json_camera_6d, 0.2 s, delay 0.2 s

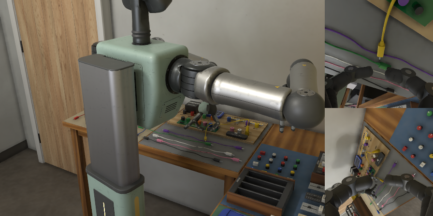R 477 -6 1386, 8 36 93, 8 93 -37, 16, tips 0 -18 129, 23 99 132, 0 16 130, -23 102 129. L 216 114 1726, -8 100 3, 99 8 -9, 16, tips 0 18 129, 23 -101 131, 0 -16 131, -23 -102 130. Base. Camera 849, -3 -91 -40
{"right": {"position": [0.477, -0.006, 1.386], "rotation": [0.994, -0.098, -0.042, 0.076, 0.927, -0.368], "gripper": 0.016, "thumb": [0.000, -0.018, 0.129], "index": [0.023, 0.099, 0.132], "middle": [0.000, 0.016, 0.130], "ring": [-0.023, 0.102, 0.129]}, "left": {"position": [0.216, 0.114, 1.726], "rotation": [0.093, -0.022, 0.995, 0.992, 0.084, -0.091], "gripper": 0.016, "thumb": [0.000, 0.018, 0.129], "index": [0.023, -0.101, 0.131], "middle": [0.000, -0.016, 0.131], "ring": [-0.023, -0.102, 0.130]}, "base": [0.000, 0.000, 0.000]}

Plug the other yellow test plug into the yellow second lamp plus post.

{"right": {"position": [0.477, -0.006, 1.386], "rotation": [0.994, -0.099, -0.042, 0.077, 0.926, -0.369], "gripper": 0.016, "thumb": [0.000, -0.017, 0.128], "index": [0.023, 0.102, 0.129], "middle": [0.000, 0.016, 0.130], "ring": [-0.023, 0.102, 0.130]}, "left": {"position": [0.217, 0.133, 1.744], "rotation": [0.112, -0.020, 0.994, 0.990, 0.085, -0.110], "gripper": 0.016, "thumb": [0.000, 0.018, 0.129], "index": [0.023, -0.103, 0.128], "middle": [0.000, -0.016, 0.131], "ring": [-0.023, -0.103, 0.129]}, "base": [0.000, 0.000, 0.000]}
